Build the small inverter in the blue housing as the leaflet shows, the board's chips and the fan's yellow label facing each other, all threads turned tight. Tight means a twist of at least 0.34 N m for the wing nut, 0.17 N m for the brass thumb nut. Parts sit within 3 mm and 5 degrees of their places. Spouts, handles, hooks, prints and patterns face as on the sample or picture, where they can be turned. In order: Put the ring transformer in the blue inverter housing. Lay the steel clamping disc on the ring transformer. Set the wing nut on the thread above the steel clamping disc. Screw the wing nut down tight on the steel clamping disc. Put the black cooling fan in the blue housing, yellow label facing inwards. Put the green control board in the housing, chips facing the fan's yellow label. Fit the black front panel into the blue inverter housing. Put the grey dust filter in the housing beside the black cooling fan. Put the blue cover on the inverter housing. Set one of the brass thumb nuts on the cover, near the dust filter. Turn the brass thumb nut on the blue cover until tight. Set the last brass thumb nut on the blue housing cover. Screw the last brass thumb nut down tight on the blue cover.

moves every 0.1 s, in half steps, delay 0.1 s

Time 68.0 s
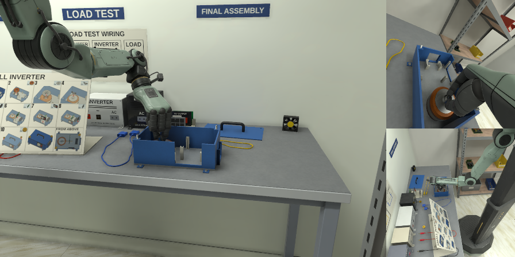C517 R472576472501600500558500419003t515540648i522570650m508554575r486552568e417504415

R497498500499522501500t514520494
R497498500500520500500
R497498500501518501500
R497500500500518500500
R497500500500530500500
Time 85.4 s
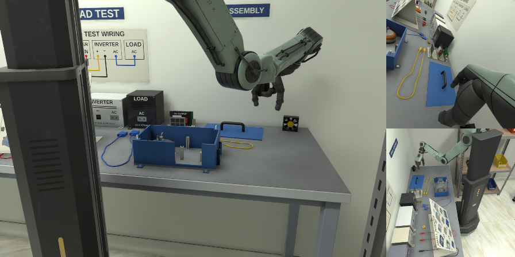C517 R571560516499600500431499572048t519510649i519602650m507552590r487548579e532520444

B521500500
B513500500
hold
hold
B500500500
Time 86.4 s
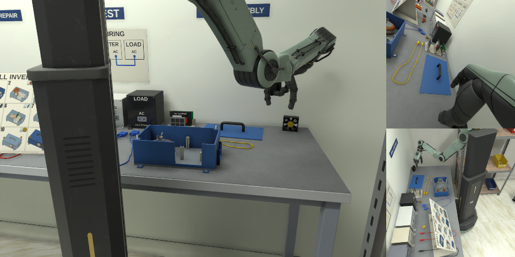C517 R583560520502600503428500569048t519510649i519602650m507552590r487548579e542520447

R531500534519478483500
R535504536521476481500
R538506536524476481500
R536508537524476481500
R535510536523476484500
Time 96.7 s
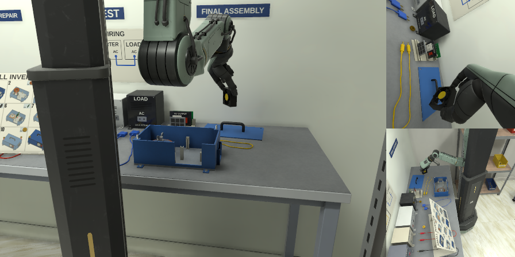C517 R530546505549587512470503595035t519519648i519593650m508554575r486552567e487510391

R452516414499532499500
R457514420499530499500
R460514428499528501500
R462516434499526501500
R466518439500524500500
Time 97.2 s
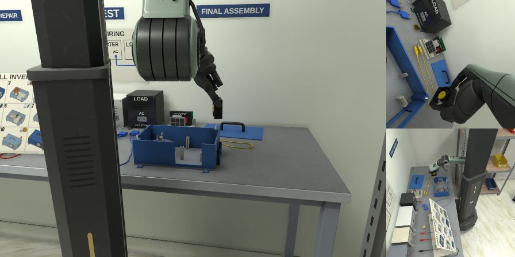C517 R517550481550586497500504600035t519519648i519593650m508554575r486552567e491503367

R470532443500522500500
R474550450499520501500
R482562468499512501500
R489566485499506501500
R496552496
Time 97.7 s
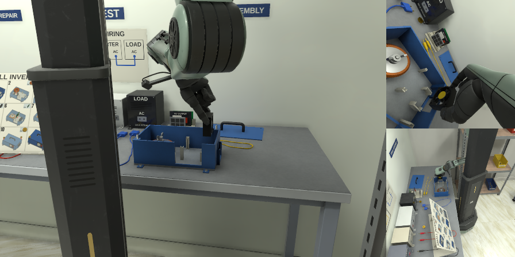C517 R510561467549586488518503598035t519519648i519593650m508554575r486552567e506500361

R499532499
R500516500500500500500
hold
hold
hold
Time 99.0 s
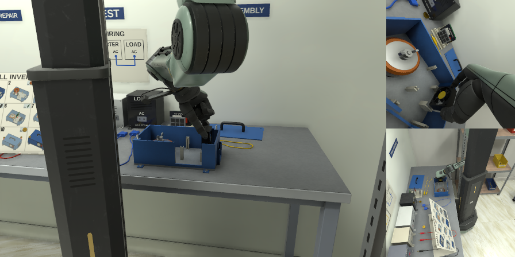C517 R509570466548587488519503598035t519519648i519593650m508554575r486552567e506500362

R499510499
R499510499
R500510500
R500510500501500501500
R500510500
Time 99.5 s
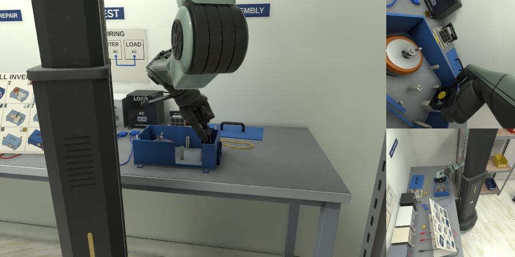C517 R509573465548587488519503598035t519519648i519593650m508554575r486552567e506500362

R500512500
R500512500
R500510500t503527495
R500510500
R500510500
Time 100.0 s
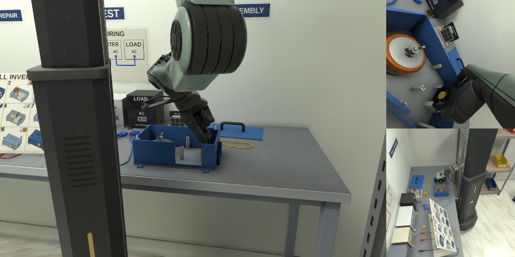C517 R509576465548587488519503598035t519519648i519593650m508554575r486552567e506501363

R500510500
R500510500
R500510500
R500510500
R500508500
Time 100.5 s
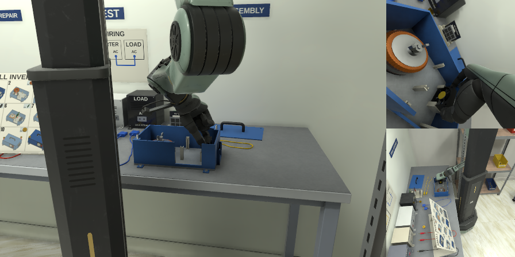C517 R509579465548587488519503598035t519519649i519593650m508554575r486552567e505501363

R500504500
hold
hold
R500500500
hold
hold
hold
R500500500
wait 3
Rt502520497i502480497
Rt501507499i501493499
Rt500499500i500501500
hold
hold
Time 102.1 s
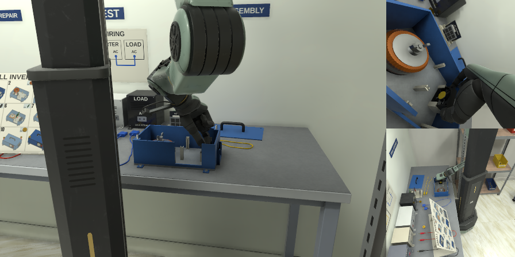C517 R509579466548587488519503598038t518518648i519595650m508554575r486552567e505501364

Rt500499500i500501500
Rt500497500i500503500
Rt500493500i500507500m500499504r500498504
Rt501494500i501505500m500498508r500499506
Rt501497500i500502500m500498509r501499506
R500498500m500500507r501499506
R500494500m500500506r500499505
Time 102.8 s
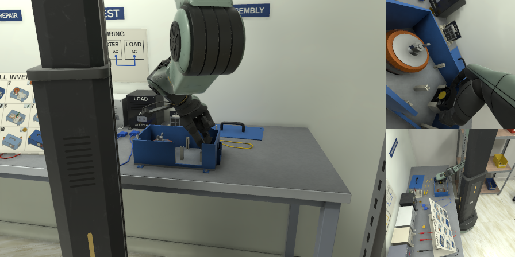C517 R509579466548587488519503598047t519511649i520602650m508552583r486551573e505501364

R500484500r500498505
R500458500
R501434499
R500426500r500500501
R500432500
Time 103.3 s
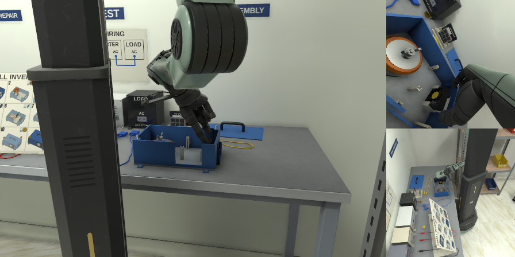C517 R509570465548587488519503598047t519511649i519601650m508552589r487548579e506500361

R500454500
R500480500
R500494500
hold
hold
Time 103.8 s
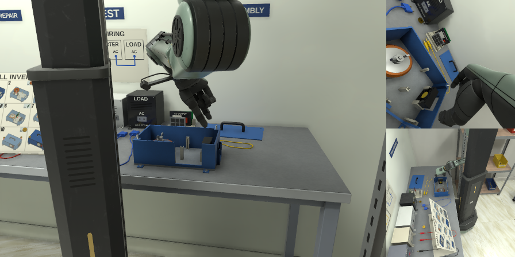C517 R509560465548587488519503598047t519511649i519601650m508552589r487548580e507499360

hold
Rt500499500i501501500m500500501
Rt500494501i503508501m499502514
Rt500486501i506512502m498512538
Rt500481500i507519500m499545554
Rt500483498i507515498m501562543
Ri506509498m502551518
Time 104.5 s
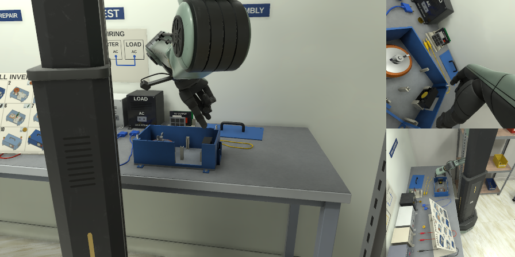C517 R509560465548587488519503598076t519496650i525616651m506567631r487548580e507499360

Rm502530502
Rm501515500
Ri500501500m500508500
R498500504
R498500510
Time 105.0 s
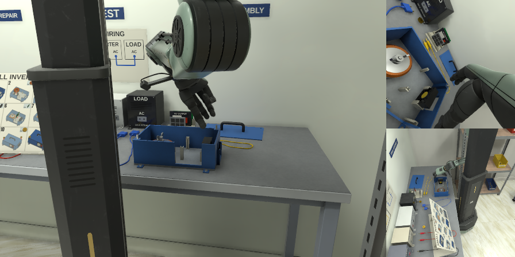C517 R509560465548587488519503598115t519487647i531625649m508625650r487548580e507499360

R496498525501498504500t500508501i500494501m500497500
R492498548502498509500t500511501i500490501m500493500
R488500573504500510500t500513501i500489500m500490500
R484500590505500512500t500511500i500490500m500489500
R482498602506500516500t500511500i500490500m500490500
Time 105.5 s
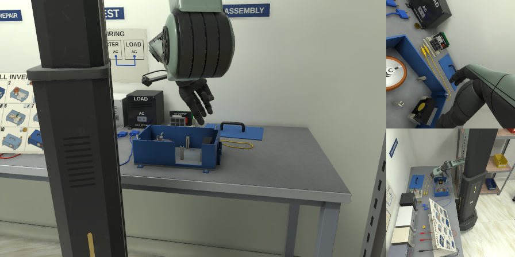C517 R507560476543590490518502598100t519498649i531615650m508619650r487548580e501503368

R482498605506498516500t500510500i500490500m500490500
R482498605508498515500t500511500i500490500m500490500
R482500605508498517500t500511500i500490500m500489500
R480500604508498517500t500510500i500490500m500489500
R482500605508500515500t500509500i500489500m500489500
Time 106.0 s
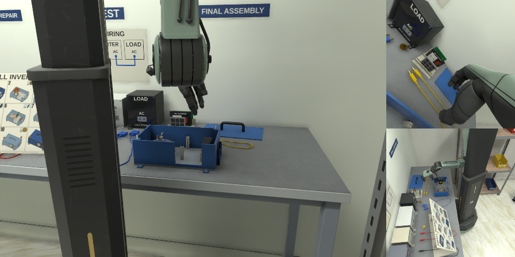C517 R501560505529595495517500599066t519515649i531599650m508602650r487548580e493510392

R482504605506500516500t500509500i500489500m500489500
R480506604508498517500t500509500i500489500m500489500
R480506604509498516500t500509500i500490500m500490500
R480506604509498516500t500510500i500494500m500490500
R481510601508498517500t500503500i500494500m500495500
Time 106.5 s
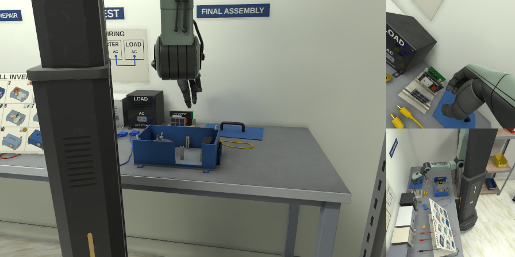C517 R496561535515599501517497599034t519529649i531581650m508584650r487548580e491510418

R482516594506500516500t500504500m500495500
R486522577505500512500t500502499i500498499m500498499
R490528552505500509500t501511497i499495498m500495498r500500498
R493528528t500502500i500499500m500498500r501500500
R497522511504500502500t500505499i500498500m500498500r500500499
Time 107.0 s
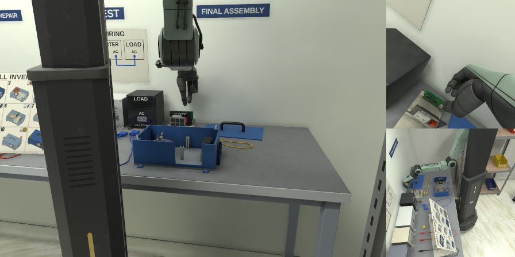C517 R491566559502600505517495598018t520538648i530574649m508576649r487548579e491505440

R499514501t501512497i499494499m500494498r500500497
Rt500499500i500501500m501500500r500500501
Rt499493502m500503501r500500502
Rm500504502
hold
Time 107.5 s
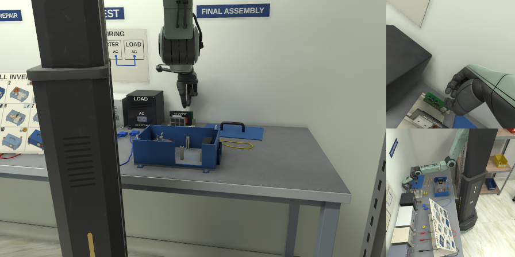C517 R490570561501600507517493598013t520542647i530573649m508574649r487548579e491504441

hold
R499504499
R497510497
R497522497
R496530498
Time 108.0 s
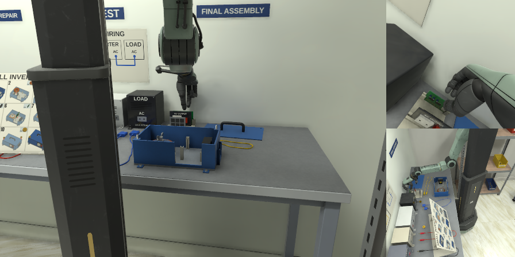C517 R490571560501600507517493598018t519537649i530574650m508575650r487548580e491504441

R499530499
R500524500
R500516500
hold
hold
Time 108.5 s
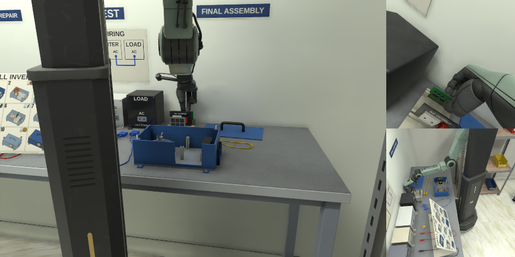C517 R490578560501600507517493598018t519537649i530574650m508575650r487548580e491504442

Rt500502500m500498500
Rt500505500i500496500m500495500
Rt500505500m500495500
Rt500505500i500496500m500495500
Rt500504500i500496500m500495500
Rt500504500i500496500m500495500
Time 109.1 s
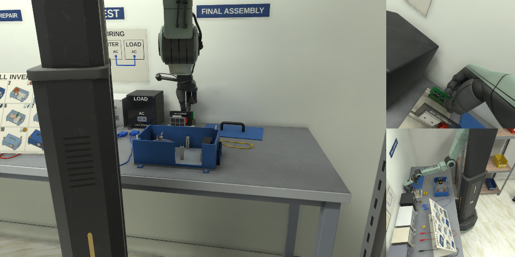C517 R490578560501600507517493598008t519543649i530571650m508570650r487548580e491504442

Rt500504500i500496500m500494500
Rt500505500i500496500
Rt500500499i500496500m500499499
Rt500502499i500501500m500498499
Rt501509497i499498499m499494497r500500498
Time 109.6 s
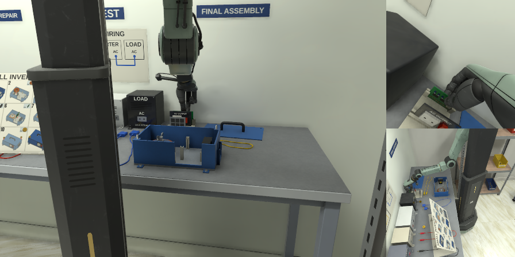C517 R490578560501600507517493598000t519546649i531565650m508564651r487548580e491504442

Rt502516495i499495498m499491496r500500496
Rt502520493i499492497m499489495
Rt502518493r500500496
R500500500r500500497
Ri498493497r500500497
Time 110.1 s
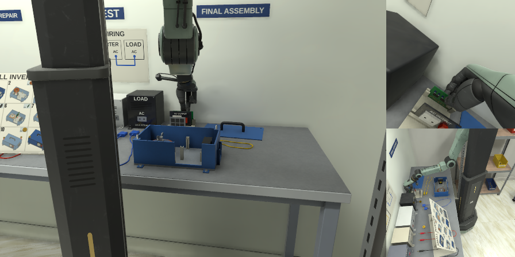C517 R490578560501600507517493598000t520548648i531564649m508564650r487548575e491504442

Rr500501497
hold
R500496500r500501497
R500490500
R500476500r500501497
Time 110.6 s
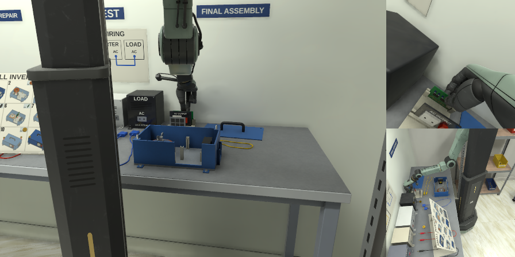C517 R490578560501600507517493598000t520548648i530564649m508564650r487550571e491504442

R500458500500498500500
R500442500500494500500
R501430499500486500500r499501499
R502424493499478501500
R502426485499470501500
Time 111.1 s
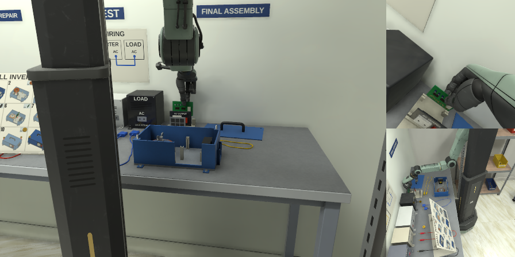C517 R490565560501600507511493599000t520548648i530564649m508563650r487551568e492505440

R502442466499464501500
R503460444499462501500
R503478422500462500500
R504492405500462500500
R503500398499462501500
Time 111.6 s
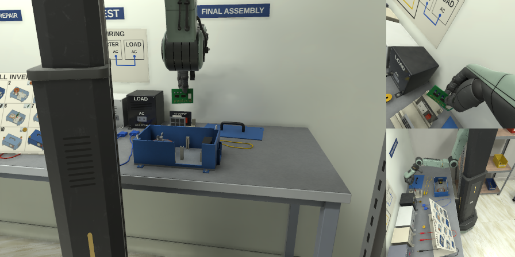C517 R490551548499600507478493597000t520548648i530564649m508563650r486551567e494507431

R504502397497462500500
R504502397497462500500
R504502397496462501500
R504502397496462501500
R504502397499462501500
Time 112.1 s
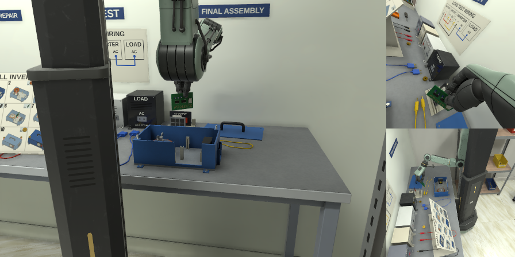C517 R491550520497600506445493583000t520548648i530564649m508563650r486551567e494510411

R504502397499462501500
R504502397496462501500
R503504398494462500500
R502506404497462500500
R503510417497460500500
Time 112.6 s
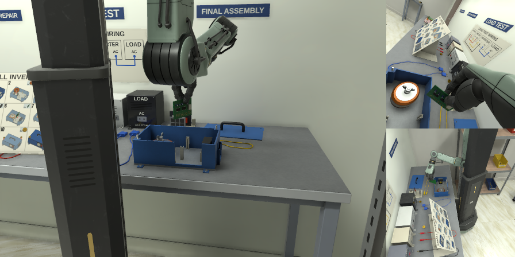C517 R492550491494600504419493558000t520548648i530564649m508563650r486551567e489510398

R502516434496462501500
R501526459496464501500
R501538480497466500500
R502544493497474500500
R501542499497484500500
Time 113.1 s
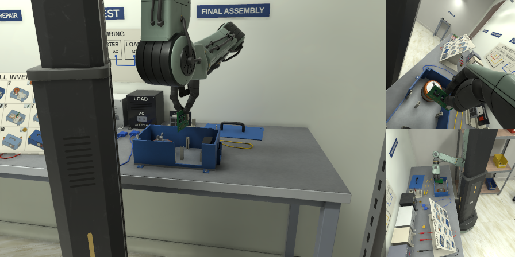C517 R492556476493600502404493526000t520548648i530564649m508563650r486551567e487510396

R500532500499492499500
R499520499
R500510497
R500502500500500500500
hold
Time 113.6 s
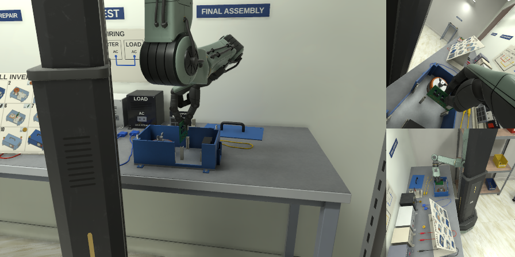C517 R492564475493600500402493519000t520548648i530564649m508563650r486551567e488510398

hold
hold
R501500499500498500500t501517494
R501502499501496501500
R503504500503494503500
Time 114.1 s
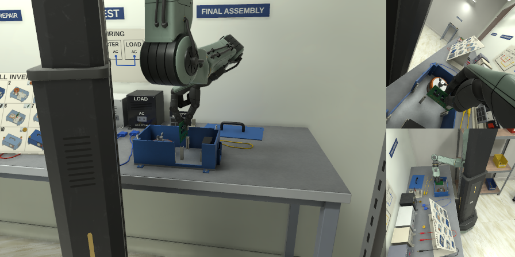C517 R492564475493600500402493518000t520548648i530564649m508563650r486551567e488510398

R506504500503492503500
R504504499503492503500
R501508499
R500510500500498500500
R500510500
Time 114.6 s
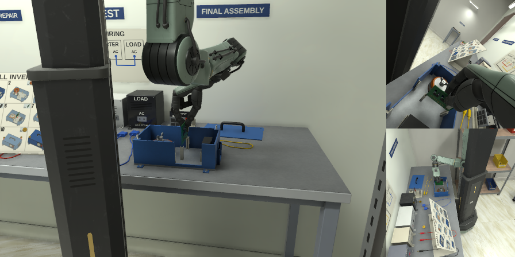C517 R493565475491600502401491512000t520548648i530564649m508563650r486551567e489511400

R500510500
R500512500
R500510500
R500510500
R500510500
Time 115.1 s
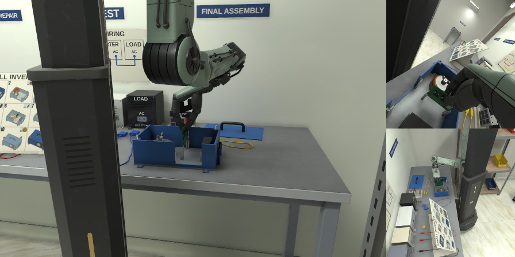C517 R493568475491600502401491512000t520548648i530564649m508563650r486551567e489511400

R500510500
R501510499
R501510499
R500510500
R500512500
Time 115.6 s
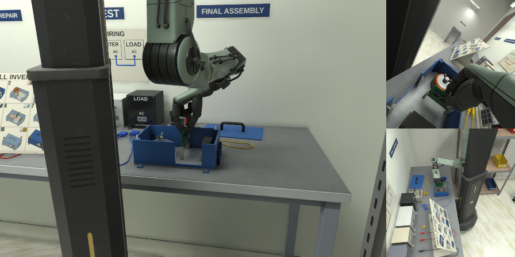C517 R493572475491600502401491512000t520548648i530564649m508563650r486551567e489511400

R500512500
R500510500
R500510500
R500510500
R500510500
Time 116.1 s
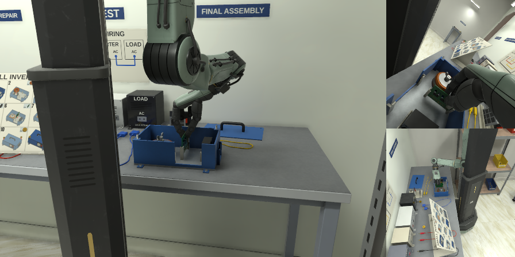C517 R493575475491600502401491512000t520548648i530564649m508563650r486551567e490511400

R500510500
R500508500
R500506500
R500504500
hold
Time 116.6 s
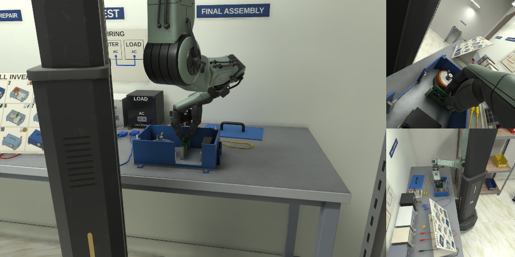C517 R493577475491600502401491512000t520548648i530564649m508563650r486551567e490511401

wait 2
R500504500t500509497i499496498m499495497
Rt499500500i500499500m500499500
Rt500499500i500501500m500501500
hold
Rt500499500i500501500m500501500
Ri500501500m500501500
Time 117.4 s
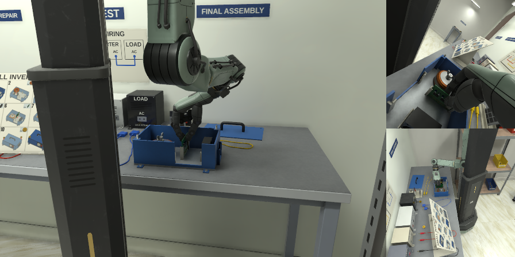C517 R493578475491600502401491512000t520546649i530566649m508565650r486551567e490511401

Rt500495500i500505500m500506500r500500501
Rt500491499i500508500m500510499r500498506
Rt500493500m500507500r501497508
Rt500497500i500503500r501498508
Rr500499506
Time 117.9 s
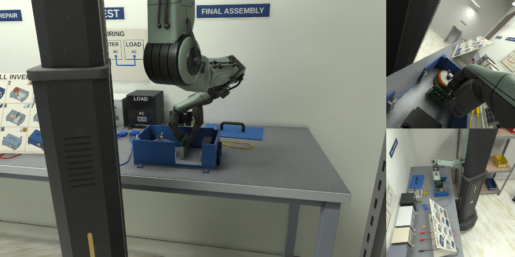C517 R493578475491600502401491512016t519538648i530574649m508574650r486549574e490511401

Rr500500504
R500496500
R500494500r500500501
R500486500500504500500
R500474500500508500500
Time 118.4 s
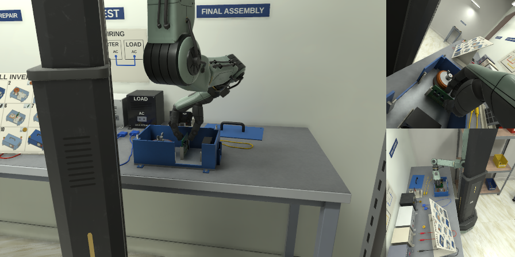C517 R493577475491600502401491512016t519539648i530574649m508574650r487548579e490511401

R503464503500516500500
R505460512500524500500
R513462529500530500500t500498500i500502500m500502499
R524468554500534500500
R534474574500538500500m500502500
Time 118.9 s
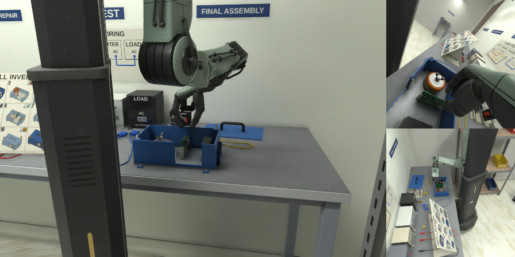C517 R495567480492600504406491533018t519538648i530575649m508575650r486548579e488510398

R539476588500538500500
R543480596500536500500
R544482597503536500500
R544486597503536500500
R543490599501536499500
